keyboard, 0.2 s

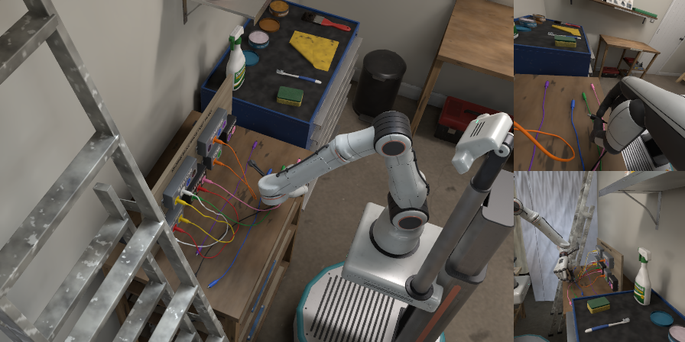R 165 1674 1236, -21 93 31, 77 -3 63, 0, tips 25 49 155, 27 74 156, 9 64 89, -15 61 79, -31 59 72. Base. Camera 1737, 4 79 61, 100 -5 0

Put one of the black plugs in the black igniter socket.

> a13 r36 s18 i3 q9 l4
